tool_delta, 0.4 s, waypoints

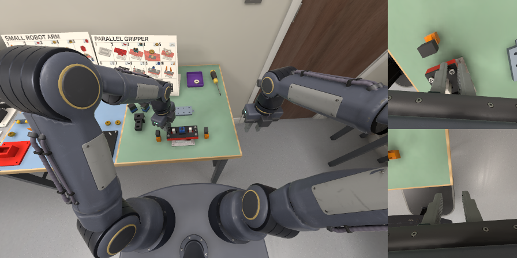R 221 498 313, 0 100 0, 100 0 7, 32. L -121 593 380, 0 100 0, 40 0 92, 16. Base. Head -4 58. Camera 671, 0 85 53, 100 0 0

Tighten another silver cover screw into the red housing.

R500500500500500500500 L500500500499500500490
